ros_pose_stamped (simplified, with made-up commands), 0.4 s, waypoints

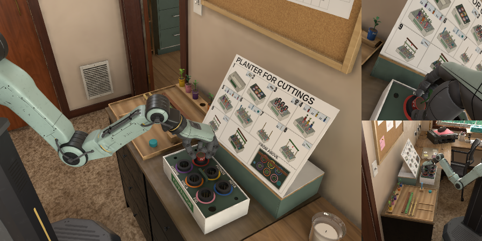R 139 -618 864, 0 -7 -100, 32 -94 6, 28, tips 20 32 148, 31 79 150, 8 79 150, -14 52 67. Base. Camera -651 -656 1604, 79 10 -60, 11 -99 -2
pose: {position: {x: 0.1392, y: -0.6180, z: 0.8642}, orientation: {x: 0.986, y: 0.163, z: -0.005, w: 0.033}}
gripper: {position: 0.0278}
thumb: {thumb_x: 0.0195, thumb_y: 0.0322, thumb_z: 0.1484}
index: {index_x: 0.0309, index_y: 0.0786, index_z: 0.1499}
middle: {middle_x: 0.0077, middle_y: 0.0794, middle_z: 0.1502}
ring: {ring_x: -0.0135, ring_y: 0.0522, ring_z: 0.0669}
base: {forward: 0.0000, left: 0.0000, turn_left: 0.000}

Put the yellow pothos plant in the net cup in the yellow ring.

pose: {position: {x: 0.1392, y: -0.6172, z: 0.8669}, orientation: {x: 0.986, y: 0.163, z: -0.005, w: 0.033}}
gripper: {position: 0.0372}
thumb: {thumb_x: 0.0195, thumb_y: 0.0282, thumb_z: 0.1484}
index: {index_x: 0.0310, index_y: 0.0839, index_z: 0.1499}
middle: {middle_x: 0.0077, middle_y: 0.0846, middle_z: 0.1503}
ring: {ring_x: -0.0135, ring_y: 0.0494, ring_z: 0.0775}
